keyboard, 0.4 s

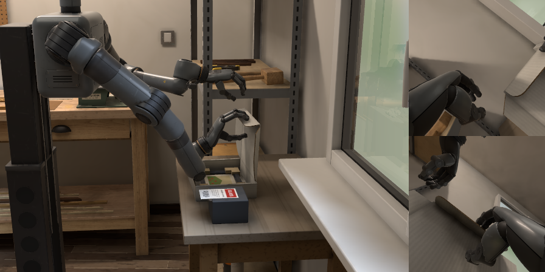R 135 476 1808, 99 2 13, 2 -100 1, 51, tips 17 13 123, 27 81 125, 6 81 124, -16 80 121. L 124 405 2010, 59 79 18, -81 58 10, 24, tips 17 -27 124, 25 -67 125, 6 -67 125, -14 -68 121. Base. Camera 699, 0 27 96, 100 0 0

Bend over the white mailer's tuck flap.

R> r1 x16 thumb 0 2 0 index 1 3 0 middle 0 2 1 ring 0 2 0 L> x1
